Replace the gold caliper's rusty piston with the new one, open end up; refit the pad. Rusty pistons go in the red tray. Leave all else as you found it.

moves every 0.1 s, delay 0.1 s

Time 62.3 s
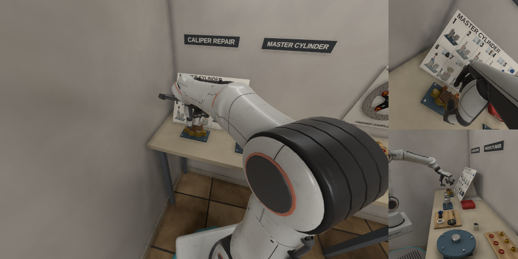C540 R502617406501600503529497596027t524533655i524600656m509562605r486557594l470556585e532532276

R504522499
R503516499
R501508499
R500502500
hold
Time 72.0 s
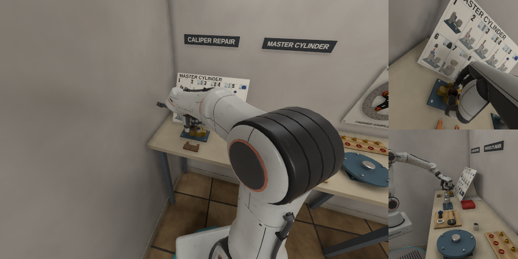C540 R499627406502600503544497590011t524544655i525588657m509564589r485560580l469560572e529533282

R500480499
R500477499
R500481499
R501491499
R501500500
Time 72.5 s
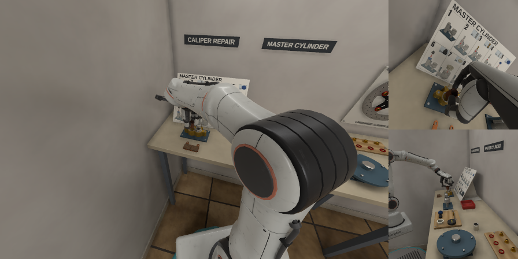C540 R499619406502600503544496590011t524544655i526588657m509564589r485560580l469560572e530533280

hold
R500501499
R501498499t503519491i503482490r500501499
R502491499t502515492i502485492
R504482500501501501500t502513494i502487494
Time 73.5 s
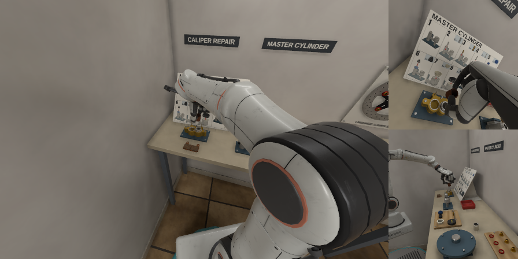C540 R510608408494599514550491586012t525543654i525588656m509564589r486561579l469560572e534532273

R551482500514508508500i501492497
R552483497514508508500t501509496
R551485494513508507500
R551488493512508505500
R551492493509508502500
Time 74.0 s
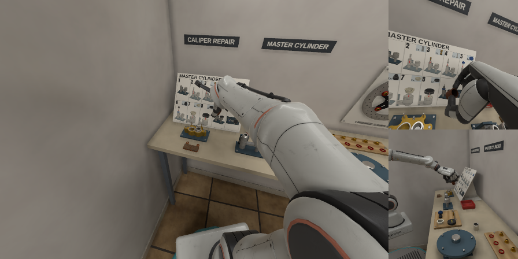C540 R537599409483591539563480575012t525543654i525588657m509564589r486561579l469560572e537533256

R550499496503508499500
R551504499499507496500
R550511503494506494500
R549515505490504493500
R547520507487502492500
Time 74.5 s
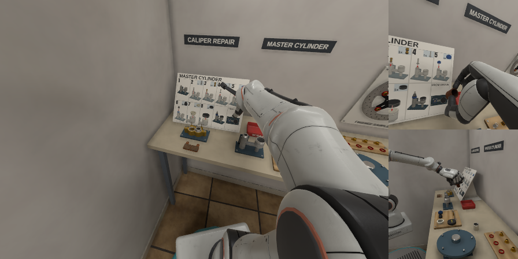C540 R564601408491591540570477568012t525543654i525588657m509564589r486561579l469560572e534533255

R546522507485500493500
R545524506484499494500
R543525505484498495500
R537524503486497496500
R530520502489497497500
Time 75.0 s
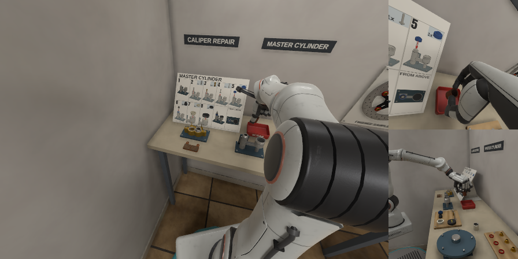C540 R591616410500599510566492575012t525543654i525588657m509564589r486561579l469560572e540533280

R519512501493498498500
R511507500496499498500
R505503499498499498500
hold
Rt500508497i501493497
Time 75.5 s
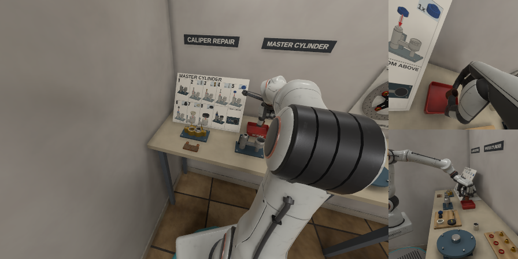C540 R597620410502600502564497577012t525543654i525588657m509564589r486561579l469560572e542534285

hold
hold
R500499500t501508497
R500503500
R499509501
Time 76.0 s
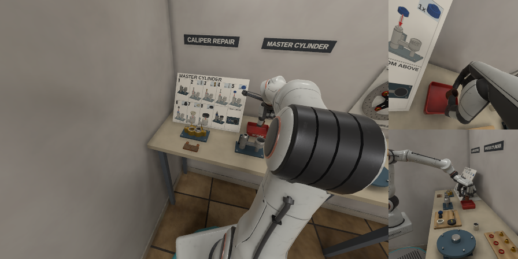C540 R597620410502600503564496577012t524543654i525588657m509564589r486561579l469560572e542534285

R498518501
R498525500
R499524500
R499517500
R500509499
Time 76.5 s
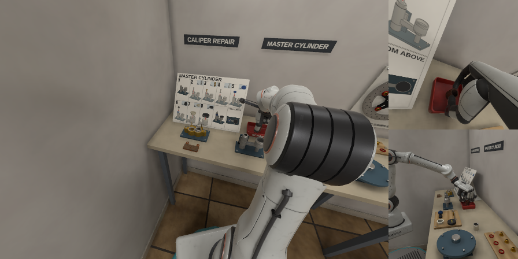C540 R596631411502600502564497577012t525543654i525588657m509564589r486561579l469560572e543535288

hold
hold
hold
Rt500506498i501494498
Rt500502499i500498499
Rt500499500i500501500
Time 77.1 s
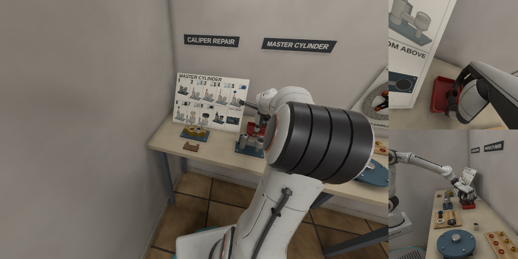C540 R596633411502600503564497577012t525543654i525588657m509564589r486561579l469560572e543535289

Rt500499500i500501500
Rt500498500i500502500
Rt500498500i500502500
R500497500t499494501i499506499m500499503r500499502l500499502
R500495500t499495500m500499508
R499490499t499498500m500499508r500497508l501497507
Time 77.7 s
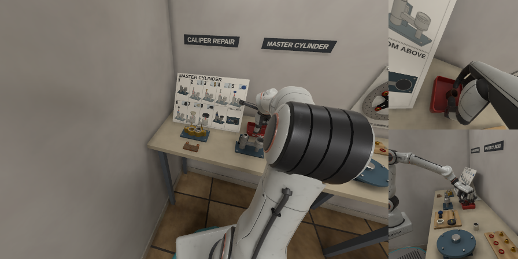C540 R596632411502600503564496577020t524538655i524594656m509563591r486560580l469559573e543535289

R499484499i500501500m500500509r500498506l502496506
R500479499m500500508l501498507
R503477499m500499507r500500503l501499505
R510472497501498499500r500500503l500501504
R519467495502496498500r500500503l501500503
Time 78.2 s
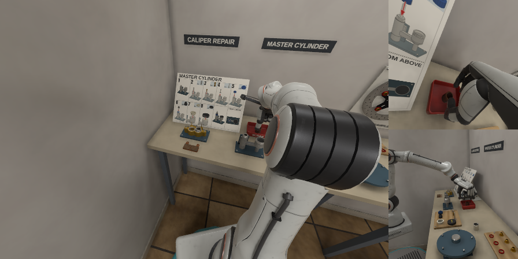C540 R597624411503600503564496577021t523537655i524596656m509562603r486558588l469555582e543534287

R532472492502494497500m500500501r500500503
R544480490503492495500r500500503
R548487488504492494500
R549488485505493492500r500499502
R550488483504495491500
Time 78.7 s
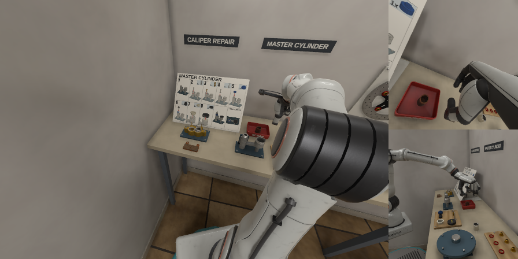C540 R615611407509599508554488583021t523537655i524596656m509562605r486558593l470555585e544534283

R548490482503496491500
R549493479503497492500
R548499477501497493500
R546508476499497497500
R545517477496498501500
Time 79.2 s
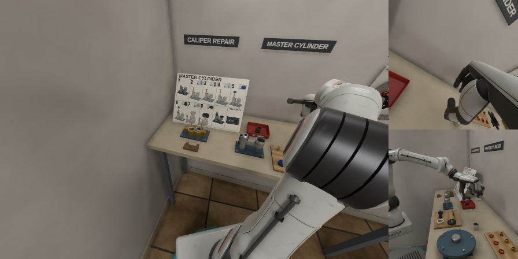C540 R643607397522596515544477587021t523537655i524596656m509562605r486557594l470555585e549534282

R544523478495499506500
R541526480494499510500
R536525481495499511500
R528520484496499509500
R518513488497500506500
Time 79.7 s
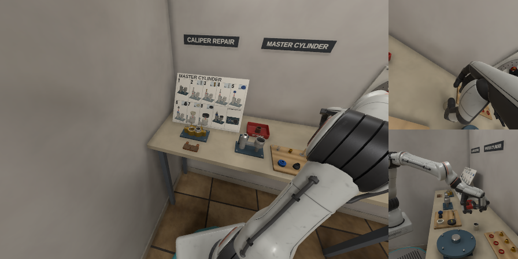C540 R665619386509599506543490590021t523537655i524596656m509562605r486557594l470555585e567541290

R509507493498500503500
R504503496499500501500
R502501498
R500500499500501500500
hold
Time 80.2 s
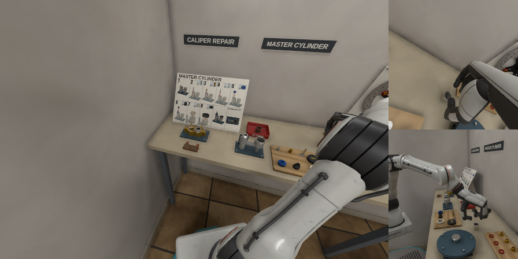C540 R671624382502600503543496590021t523537655i524596656m509562605r486557594l470555585e574545293

R499499500500500500500
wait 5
R498498499
hold
hold
hold
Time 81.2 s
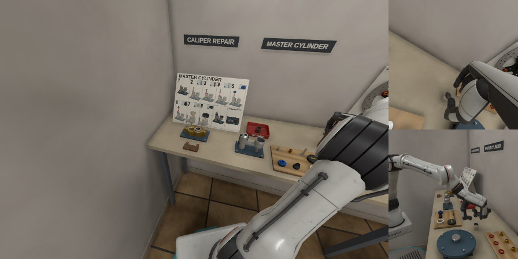C540 R670624382502600503543496590021t523537655i524596656m509562605r486557594l470555585e573545292

R499506500t500498500i499502500
R500512500
R500519500i500502500
R500520499
R499517499
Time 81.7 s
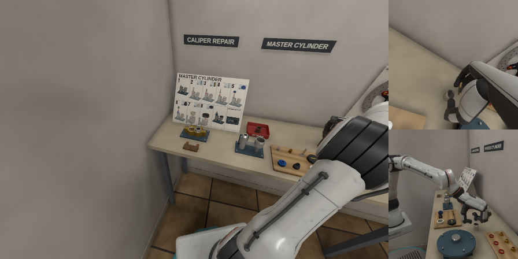C540 R671630382501600503543497590024t523535655i524598656m509562605r486557594l470555585e574545293

R500511499
R500505499
R499501499
hold
hold
Rt501504500i500498500
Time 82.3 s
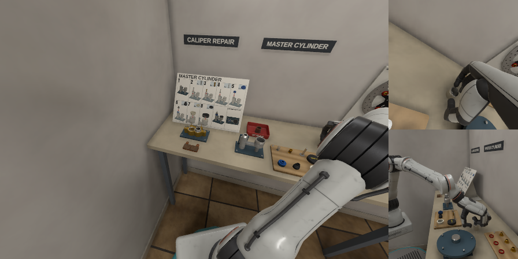C540 R671635382502600503543496590024t523535655i524599656m509562605r486557594l470555585e575546294

Rt501506500i500495500
hold
Ri500495500
Ri501495500
Rt500501500i501495500
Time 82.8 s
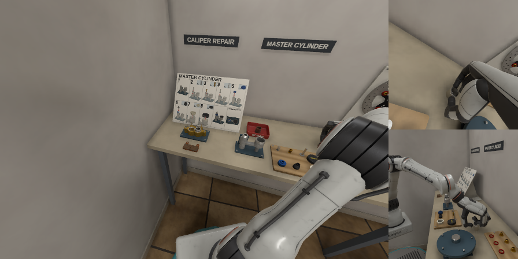C540 R671635382502600503543496590015t524541655i524593656m509562605r486557594l470555585e575546294

Rt500502500i501495500
Rt500503500i499500500
Rt500501499i500498499m500500499r500500499l500500499
Rt501504497i501495497m500500496r500500496l500500497
Rt501507497i502491496m500499495l501500496
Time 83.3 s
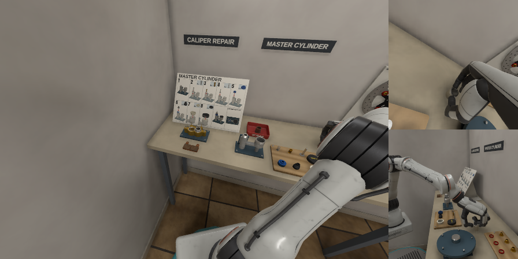C540 R671635382502600503543496590012t524542655i525590657m509562605r486557593l470555584e575546294

R499498500m500500495r500500496l501501496
R499495500t500508497i501492497m500500495r500500496l501501496
R499492500m500500496r500500496l501501496
R499488499i501492497m500500496r500501496
R500483499t501508498m500500496r500501496l500501497
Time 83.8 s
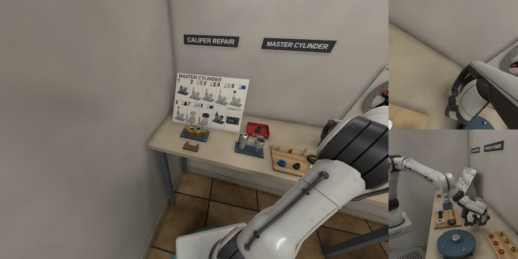C540 R671633382502600503543496590011t524543654i525588656m509561597r486557586l470557578e575546293

R500478500
R499476500m500500496r499501496l500501497
R498475500
R494469501500501500500m500501497r499502498l500501498
R486462504500503501500
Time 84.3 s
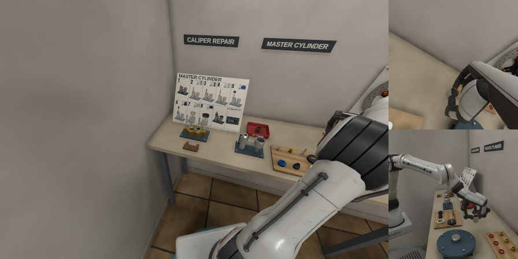C540 R670621382502600503544496590011t524543654i525588656m509562591r486558581l470558574e573545292

R473464509501507500500m500502498r500502499l500501499
R461471514502510500500
R450477517503512500500r500502498
R444479517505512500500
R440480516507511500500
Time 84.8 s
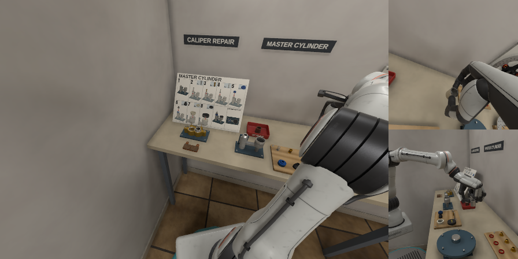C540 R651605389502600508558493581012t524543654i525588656m509564589r486560580l469559573e559538288

R441481514508510501500
R440482513510509501500
R440483512511507502500
R439485510512505503500
R440487509512503504500
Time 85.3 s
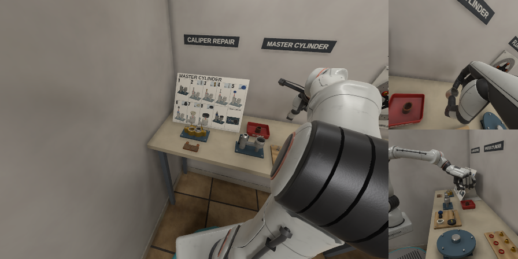C540 R619595397504597525571479567012t524543654i525588656m509564589r486561579l469559572e539532272

R439488508511501505500
R438490507510500505500
R437492506509498506500
R437495506508497506500
R438498507505496506500
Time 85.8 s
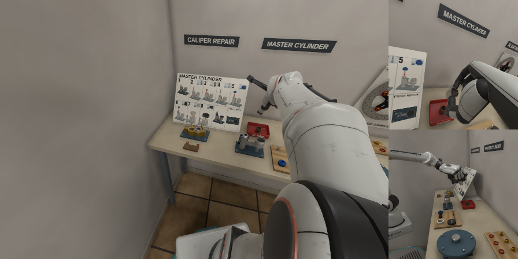C540 R582589402497589545573471562012t524543654i525588656m509564589r486561579l469559572e530533252

R439500508502495506500
R439504509499494505500
R439508510496493503500
R438512512493492501500
R439515511490492498500
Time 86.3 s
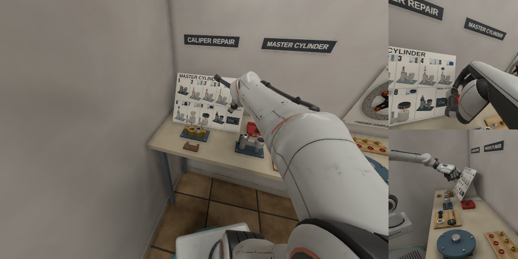C540 R551592407488589543569476569012t524543654i525588656m509564589r486561579l469559572e534534250

R440519509488491496500
R440522508486491495500
R441524504485491494500
R442524501485490494500
R446523497487490494500
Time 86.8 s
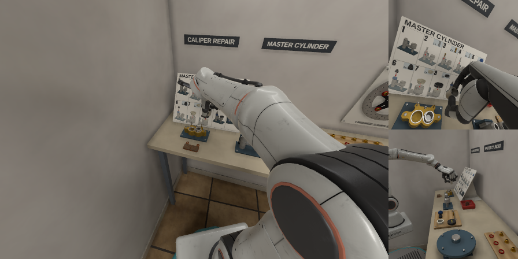C540 R515605409495598517553488584012t524543654i525588656m509564589r486561579l469559572e535532269

R455522495489492494500
R467526495491494496500
R479529497494496498500
R491524498497498500500
R498516498
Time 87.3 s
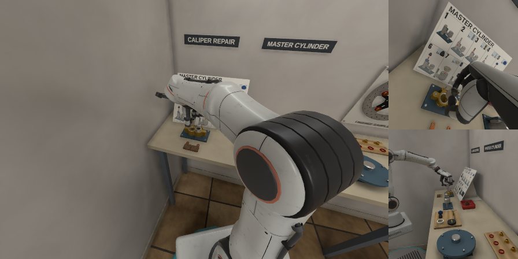C540 R500619406502600503544496590012t524543654i525588656m509564589r486561579l469559572e530533280

R501508499
R501504500
hold
hold
hold
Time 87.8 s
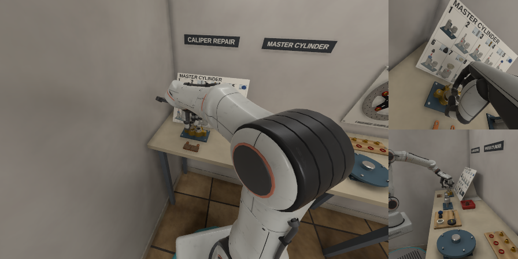C540 R499621406501600503544497590012t524543654i525588656m509564589r486561579l469559572e530533280

hold
R501499499
R503499499
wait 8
R501502499
R501505499
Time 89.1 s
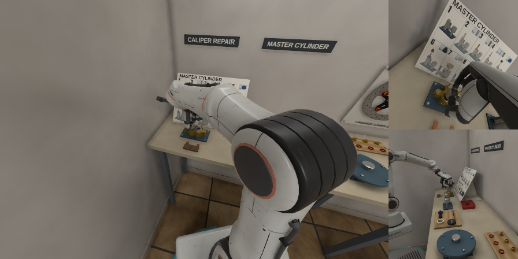C540 R500621406501600503544497590012t524543654i525588656m509564589r486561579l469559572e530533280

R501507499i501493498
R501506500t501507497
R500504500
R499503500
R500502499
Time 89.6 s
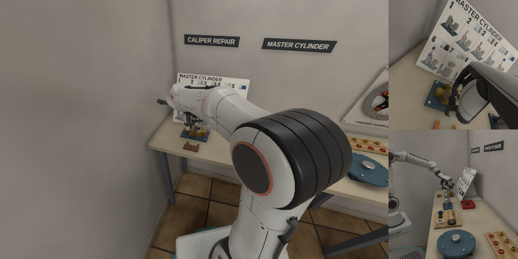C540 R500625406501600503544497590012t525543654i525589657m509564589r486561579l469559572e530533281

R501503498
R501506498
R501508499
hold
hold
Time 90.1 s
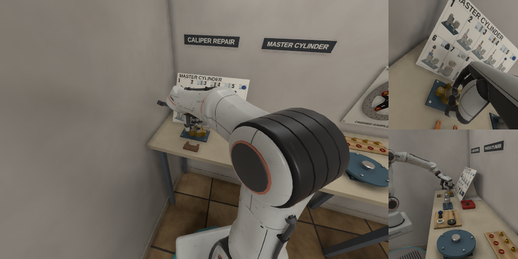C540 R500627406501600503544497590012t525543653i525589656m509564589r486561579l469559572e529533282

hold
Rt500503499i501496498
Rt499500500i500499500
Rt500499500i500501500
Rt500498500i500502500
Rt500498500i500502500
R500498499t500497500i500502500
R500492499t500498500i499502500
